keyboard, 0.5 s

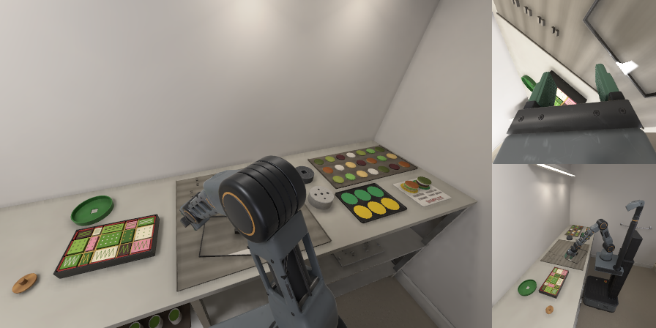R -207 594 442, -35 84 42, 66 54 -53, 66. Base. Head -18 37. Camera 681, 0 60 80, 100 0 0

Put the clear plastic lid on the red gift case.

> d53 r1 s6 k12 e8 j4 x5
